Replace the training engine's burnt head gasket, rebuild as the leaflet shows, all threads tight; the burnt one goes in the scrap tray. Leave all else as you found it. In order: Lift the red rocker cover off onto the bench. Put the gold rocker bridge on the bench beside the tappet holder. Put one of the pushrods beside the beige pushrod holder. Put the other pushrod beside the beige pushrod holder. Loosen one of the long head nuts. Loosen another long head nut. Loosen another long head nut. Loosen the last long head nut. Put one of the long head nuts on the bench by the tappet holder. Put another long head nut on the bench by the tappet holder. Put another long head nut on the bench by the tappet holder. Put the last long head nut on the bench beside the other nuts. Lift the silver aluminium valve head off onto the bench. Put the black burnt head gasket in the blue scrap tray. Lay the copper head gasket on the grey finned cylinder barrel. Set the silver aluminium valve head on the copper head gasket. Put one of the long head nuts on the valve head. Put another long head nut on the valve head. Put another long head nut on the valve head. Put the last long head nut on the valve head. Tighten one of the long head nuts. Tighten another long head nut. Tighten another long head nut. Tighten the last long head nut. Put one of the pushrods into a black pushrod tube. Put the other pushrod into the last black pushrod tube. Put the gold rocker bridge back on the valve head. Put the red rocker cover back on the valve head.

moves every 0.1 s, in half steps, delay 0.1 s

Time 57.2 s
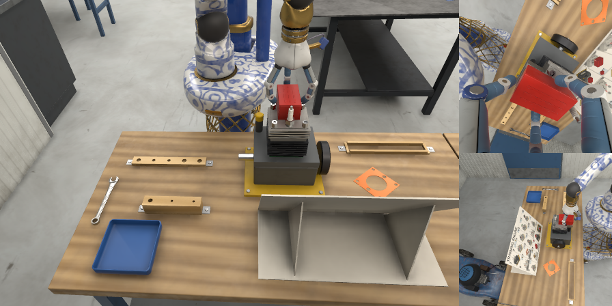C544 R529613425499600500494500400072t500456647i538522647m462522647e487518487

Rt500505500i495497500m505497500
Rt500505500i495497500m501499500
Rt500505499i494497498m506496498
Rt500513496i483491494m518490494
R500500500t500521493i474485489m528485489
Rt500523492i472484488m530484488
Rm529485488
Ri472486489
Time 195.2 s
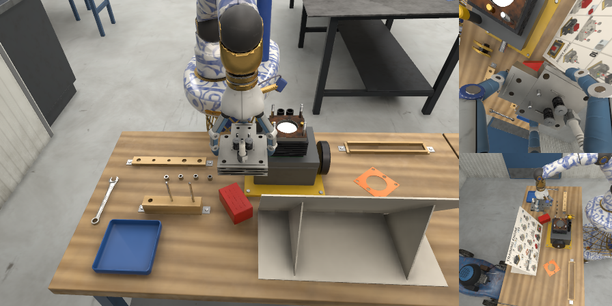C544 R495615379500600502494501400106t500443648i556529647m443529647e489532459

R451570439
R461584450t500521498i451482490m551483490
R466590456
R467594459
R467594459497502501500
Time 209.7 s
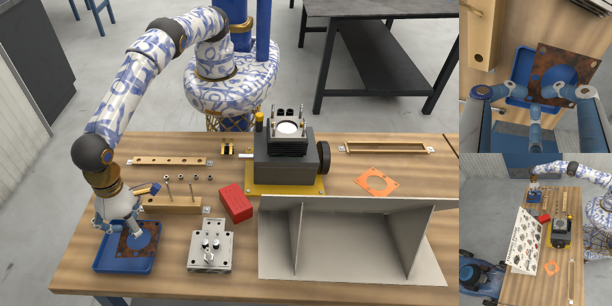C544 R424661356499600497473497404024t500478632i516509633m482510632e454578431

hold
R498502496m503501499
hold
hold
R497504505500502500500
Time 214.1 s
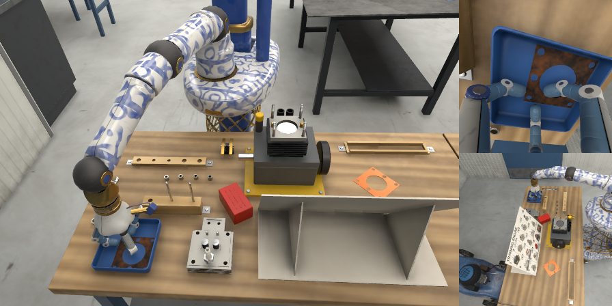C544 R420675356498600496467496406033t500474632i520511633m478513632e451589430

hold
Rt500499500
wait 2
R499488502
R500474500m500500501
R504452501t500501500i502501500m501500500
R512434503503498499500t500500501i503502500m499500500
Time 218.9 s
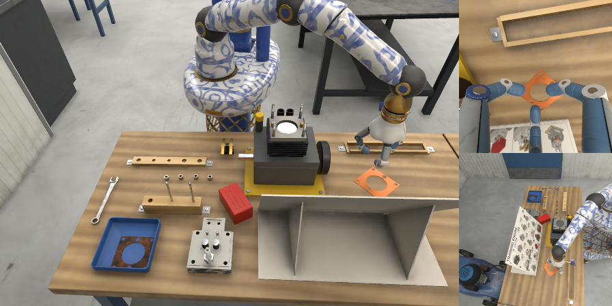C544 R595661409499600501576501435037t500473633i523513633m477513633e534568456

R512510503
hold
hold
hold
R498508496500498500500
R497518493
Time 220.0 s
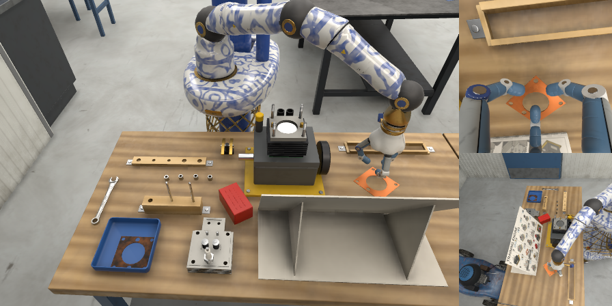C544 R596671408500600501578500438037t500473633i523513633m477513633e537577454

R499524502
R500514500
hold
hold
hold
hold
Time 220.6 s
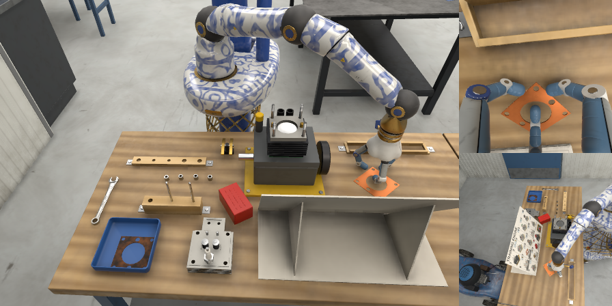C544 R596676408500600500578500438037t500473633i523513633m477513633e538580454

R500502500
R500504500
R500504500
R500506500
hold
Rt500505500i496497500m504498501
R499504502
Rt500505500i496498500
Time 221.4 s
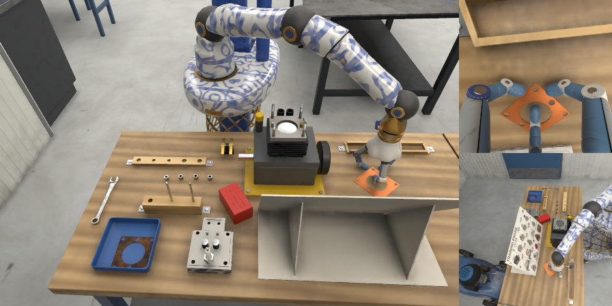C544 R597677408500600500578500438033t500476632i521512633m478512632e538581454

Rt500503500i496498500m504498500
Ri496498500m504498500
R500504500t500503500i496498500
R500506500t500500499i497499498m502499499
Rt500505497i491495495m508496495
Rt500509494i486492490m514493491
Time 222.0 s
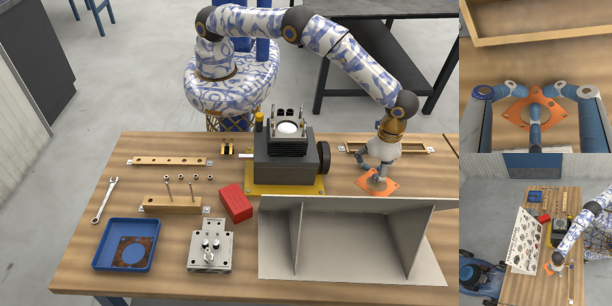C544 R597677408500600500578500438026t500479632i518510633m481510632e538580454

R499504502t500511494i484491489m516492490
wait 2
R500492500
R497478501
R489454502500502500500t500509494i486493490m514493490
R480434506500506500500t500507495i489494492m512494492
R464416507500512500500i488493492m513494491
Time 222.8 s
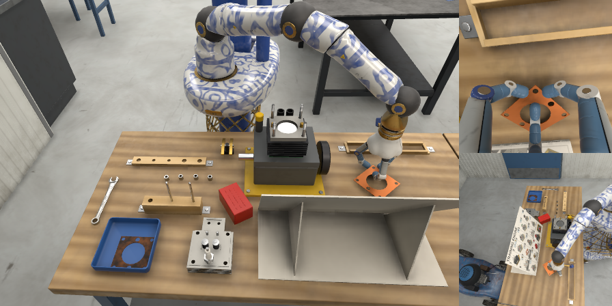C544 R596672409500600500578500437025t500479632i518510632m481510633e537576454

R453408510500516500500t500509495i486492491m514493490
R443402510502518501500t500510494i485492489m516492488
R442402512501518503500i484491489
R439404513501520503500
R436406513501520503500
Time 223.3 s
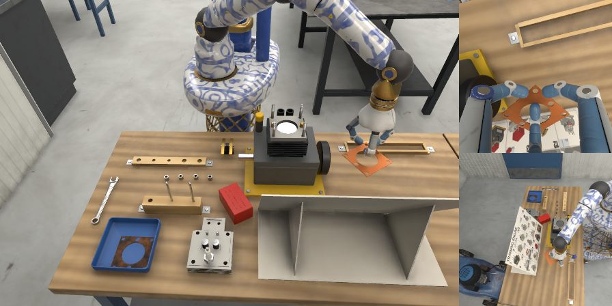C544 R584649411501600500569499427025t500479632i518510632m481510633e526553459

R435410512502520501500
R432410513502522501500
R430410512502524501500
R429412513501524503500
R424422514501524503500
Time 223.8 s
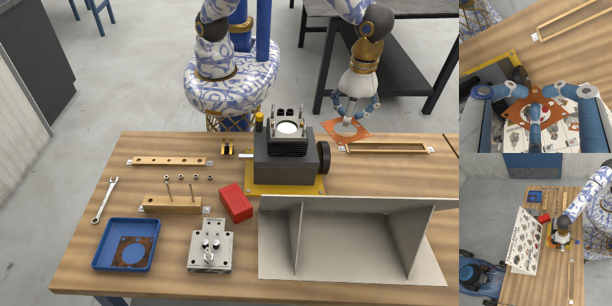C544 R565623414501600500551499414025t500479632i518510632m481510633e509531471

R414432518502526501500
R405454517503530502500
R403478517503532502500
R418506516501528503500
R437524512501522503500
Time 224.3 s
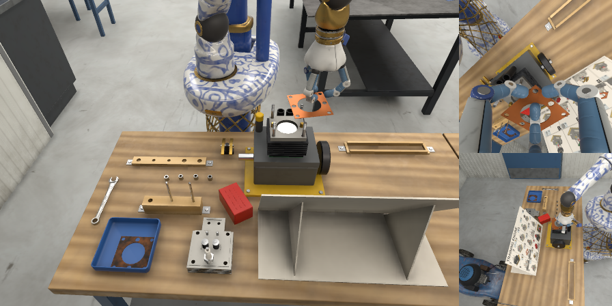C544 R542612419501600500528500404025t500479632i518509632m481510633e496522482

R464530507502512501500i484493489m517491487
R483526503502506501500
R494514501t500509495i486494491m515492489
Rt500507496i488495493m513494491
hold
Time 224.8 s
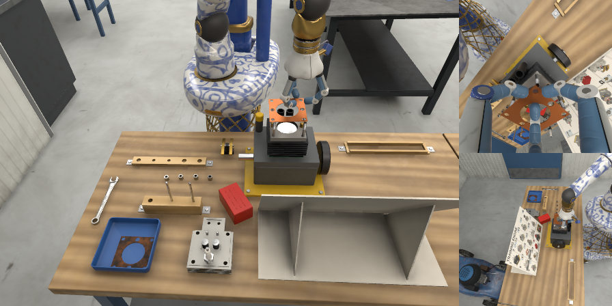C544 R535617420500600501520500402025t500479632i518509632m481510633e495521482

hold
R500502500497500501500
R504506501495500504500
R507508500491500506500
R506510499
R502510501
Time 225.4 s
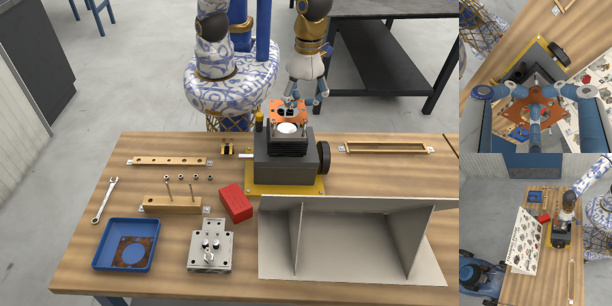C544 R536619420498600497520498402025t500479632i518509632m481510633e496521483

R500510500
R500510500
R500512500
R497512501
R499512502
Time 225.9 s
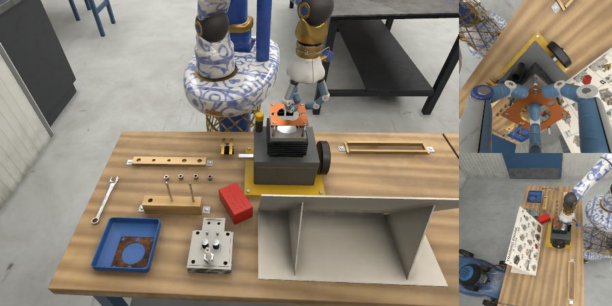C544 R536622420497600496520497402025t500479632i518509632m481510633e497522482

R500508500
Ri487496493m514493490
hold
hold
R500506500i487496492
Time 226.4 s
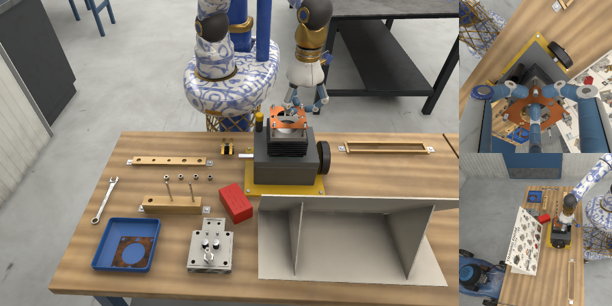C544 R536623420497600496520497402025t500479632i518510633m481510633e497522481

R500514500
R499520502i486495492m515492489
R499522502
R500522500t500508496m515492489
R500520500t500509495i485495491m516492488
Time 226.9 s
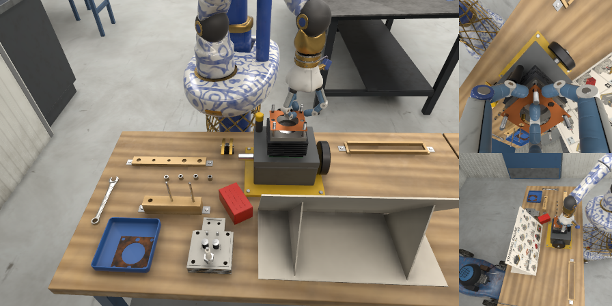C544 R536628420497600496520497402025t500479632i518509633m481510632e498523479

R500514500t500510494i484495490m517492487
R499512502
Rm517491487
Ri483494489
Rt500511494i486490490m507496498
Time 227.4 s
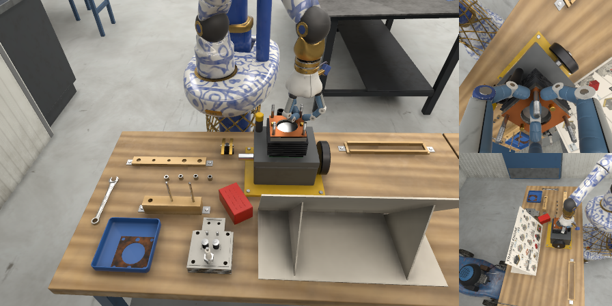C544 R537631421497600496521497402011t500482631i513510631m494503623e499524479

Rm503498502
R498500499t500511494i486490490
Rt500512493i485489488m505497498
Rt500513493m506497496
Ri485489488m507496495
Rt500511494i487490490m506497496
Rt500504497i494496496m503498498
Rt500499500i500500499m499500500
Rt500498500i501501500
Rt500498499i502501499m498501500
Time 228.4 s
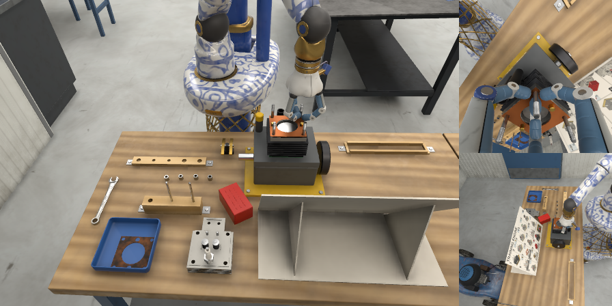C544 R537631421497600496520497402010t500483632i513509632m495503626e499524479

Rt500497499i502502500m497502500
Rt500495500i504503500m495503501
Rt500492501i508505501m488507504
Rt500495501i509505501m488507505
Ri506503500m490506504
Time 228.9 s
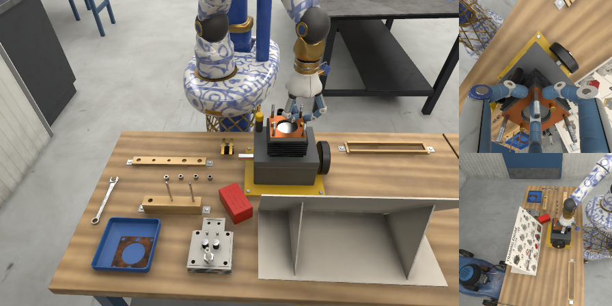C544 R536631420497600496520497402026t500476632i519513632m486507628e499524479

Ri502500500m494504503
Rt500499501
Rm498501501
hold
hold
R498490499
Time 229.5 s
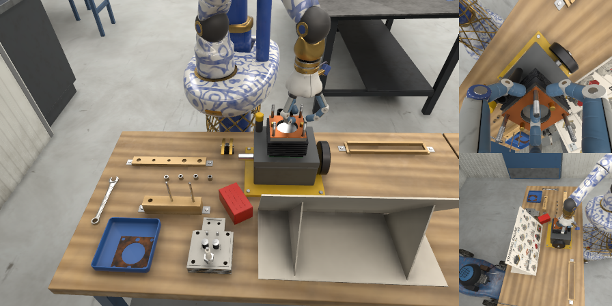C544 R536631420497600496520497402035t500474633i523514633m478512632e499524479

R497474498t500499500
R497448498
R498430499
R500424500
R498428499t500498500i502501500m497502501
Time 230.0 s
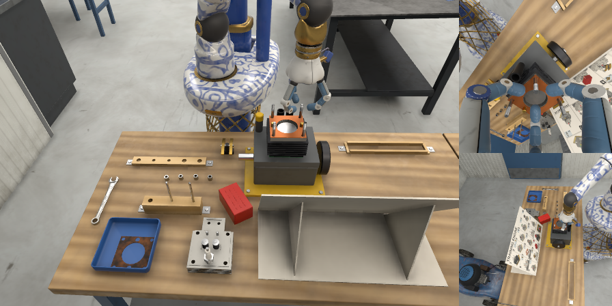C544 R536620420497600496520496402036t500473633i523514633m478512632e496522482

R493448493504500498500t500493502i507504503m492505504
R485470483509502494500t500490507i512506510m488507510
R473492468508504496500t500485513i515508513m485509513
R461502458504504498500t500483511i516509510m484509510
R454508450500506500500t500482506i515509505m485509505
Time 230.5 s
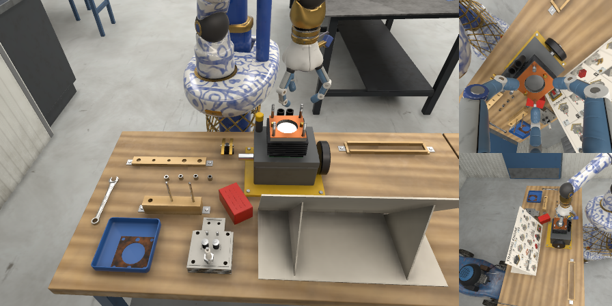C544 R532610416500600500519500402068t500460643i537521644m463521644e493521483

R449508447500506500500t500482502i515509502m485509502
R448508444500506500500t500481500i515509500m484509500
R448508444500506500500t500481500i516509500m484509500
R450510445499508502500t500483499i514508499m485508499
R450510445499508502500
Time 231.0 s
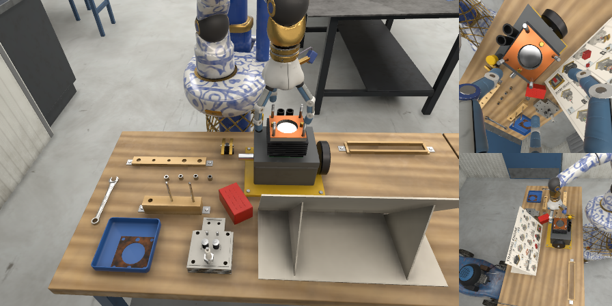C544 R519612401500600501513501401124t500430647i561535647m439535647e492524475

R450510445498506499500t500495500
R448510444498506499500i502501500
R450510445497506501500
R450512445499506502500
R450512445500506500500
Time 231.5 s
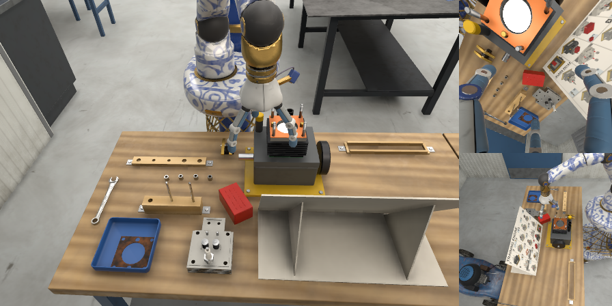C544 R506615387500600500507500400140t500422647i568539646m432539646e490529465

R448512444498506499500
R449512447497508501500
R449512447497508501500
R450514445500506500500
R450514445500506500500
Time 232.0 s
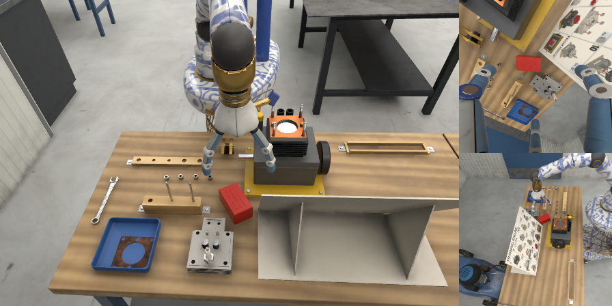C544 R493618373500600500501500400140t500422647i568539647m432539646e487537453

R454514450498506499500
R459514456497506501500
R469522468
R481532478
R484546485498502499500
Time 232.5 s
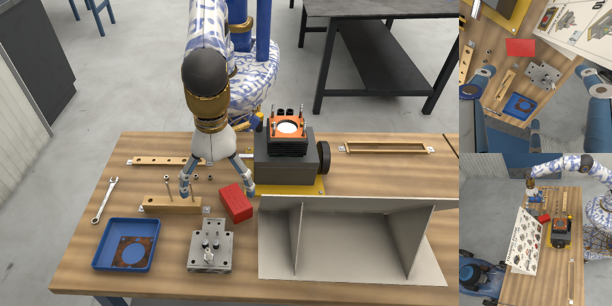C544 R483623362500600501497501400140t500422647i568539647m432539646e483548443

R485560486
R487570484500502500500
R487572484
R485572486500502500500
R485570486497504501500
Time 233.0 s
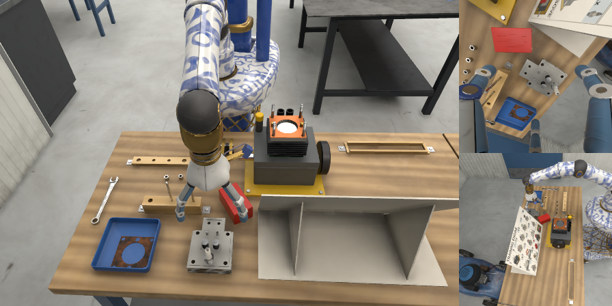C544 R479640358500600501496501400140t500422647i568539647m432539646e481557437

R487568487
R489562488
R493552493
R496540495
R498530499
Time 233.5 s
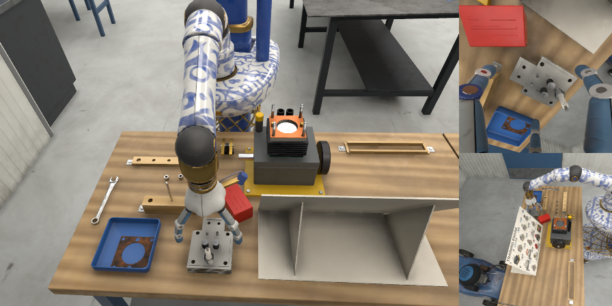C544 R476656355500600500494500400140t500422647i568539647m432539646e479566432

R500524500
R500516500
hold
hold
hold
hold
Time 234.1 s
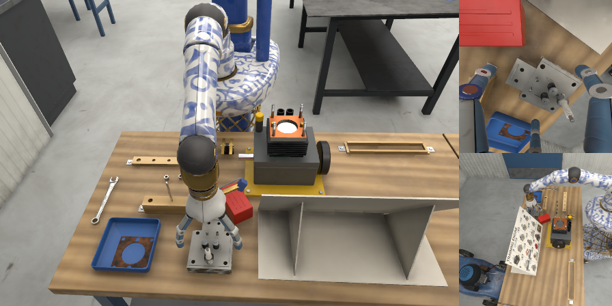C544 R476660355500600500495500400140t500422647i568539647m432539646e479569431

R501510503501502498500
R501522503t500503500i497499500m503499500
R502532501t500509502i489494503m512494503
R502536501t500502500i498499500m502499500
R502534501t500509502i488493503m513493503
R500528500t500497499i504502499m496502499
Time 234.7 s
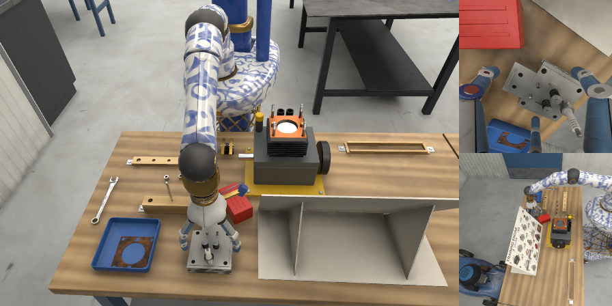C544 R476666355501600500494500400126t500428648i561536648m439535648e479572430

R500516500
Rt500495498i507504498m493504498
Ri503502499m497502499
Rt500504499i499500499m501500499
Rt500510500i494496500m507496500
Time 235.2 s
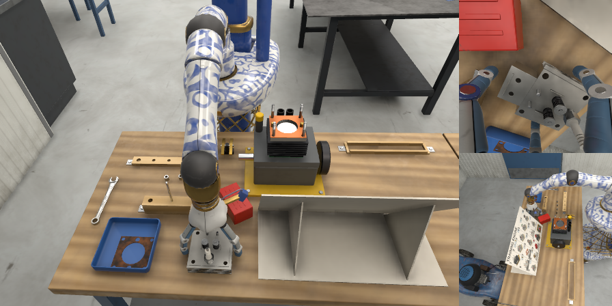C544 R476670355501600500494500400132t500426647i565537647m435537647e479574429

Rt500513500i491495500m510494500
Ri490494500m510494500
Rt500498501i497498501m504498501
Rt500506502i483491502m518491502
Rt500521501i466481499m535481499
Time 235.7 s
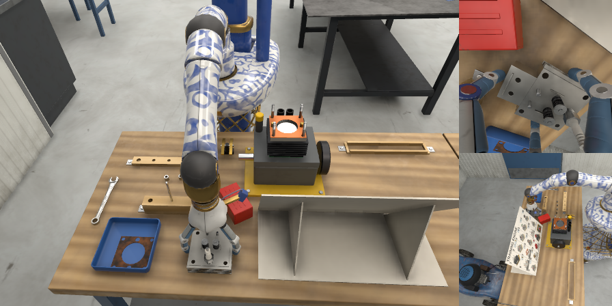C544 R476670355501600500494500400116t500436647i558533647m441533647e479574429

Rt500532498i454474494m546474493
Ri454476493m546476492
Ri454479492m547479492
Ri454481492
hold
Rm547480492
hold
Ri453482492m548481492
hold
R500490500
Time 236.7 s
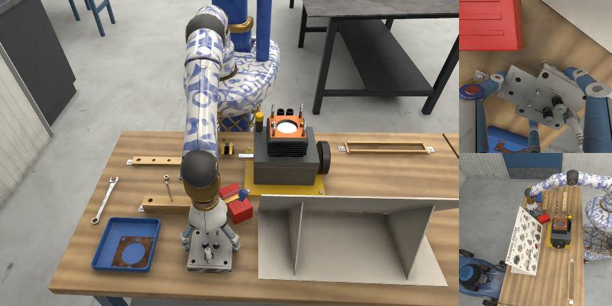C544 R476670355500600500494500400107t500442648i556528648m443528647e479574429

R500474500
R503446502
R506420509
R514396519i452483492m549482491
R524388530499500502500
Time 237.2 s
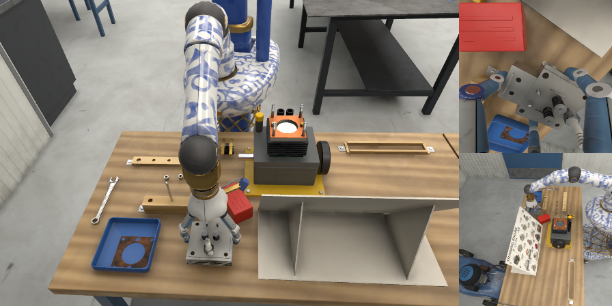C544 R477659356501600501494501400106t500443648i556528648m443529648e480568431

R532388538
R535392542e525422550
R534392544
R537392546
R539398550
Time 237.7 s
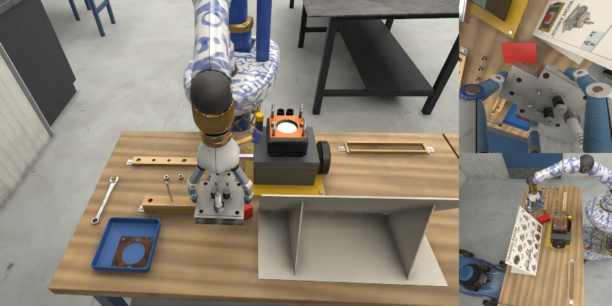C544 R485631366500600500493500400106t500443648i556529648m443529647e484547443

R545406556t500524497i451483491m550481491
R556424568502498501500
R566444579
R570462587
R572472590t500522498i451482491m551481491
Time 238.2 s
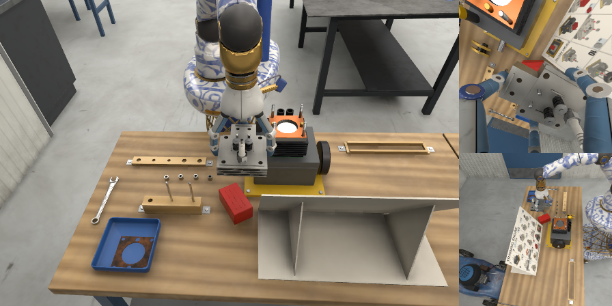C544 R499613383500600500494500400106t500444648i556530648m443529648e488532460

R573480593
R574486592
R574490592
R572494590i450483491m552482490
R565496583
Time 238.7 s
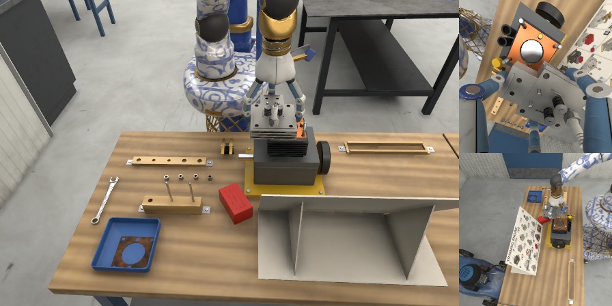C544 R518610407500600500494500400106t500444648i556529648m443529648e491522478

R555498569
R538502549
R520506528
R510504511
Rt500521498m551483490
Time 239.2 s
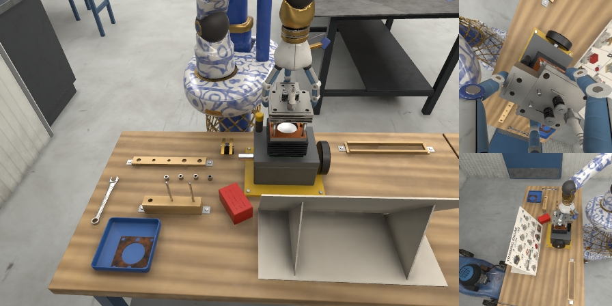C544 R528611420500600500494500400106t500444648i556530648m443530648e491519487

hold
hold
R499496502
R499500502498500499500t500520498i450484491
R498504503497500498500
R498506503
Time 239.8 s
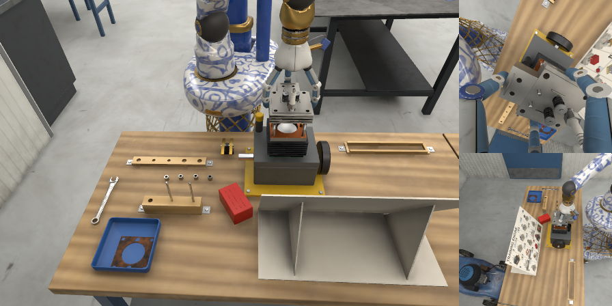C544 R528612421501600501494501400106t500444648i556530648m443530648e491519486

R501506503496500499500
R501508503
R500508500t500519499i450485491m552484491
R497506501
R500506500
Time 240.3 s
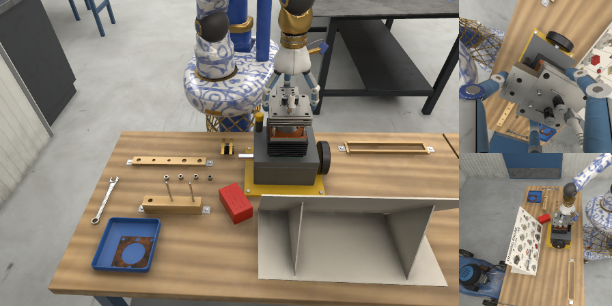C544 R528615421501600499494499400106t500444648i556530648m443530648e491519487

R500506500
R500508500t500518499
R499508502i450486491
R499508502m552485491
R500506500
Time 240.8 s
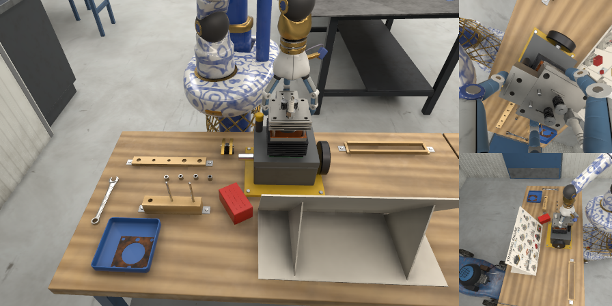C544 R528618421501600499494499400107t500444648i556530648m443530648e492519486

R500506500
R499508502t500517499
R499508502
R500508500m552485491
R500506500
